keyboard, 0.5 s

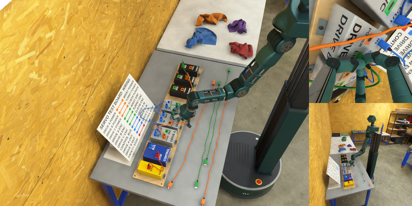R 48 1466 1058, -68 70 23, -65 -72 24, 6, tips 0 2 141, 14 8 150, -14 8 150. Base. Camera 1556, -4 78 62, 100 5 0

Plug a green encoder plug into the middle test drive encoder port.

> d1 r8 s1 x1 thumb 0 -4 2 index 29 16 21 middle -30 17 21
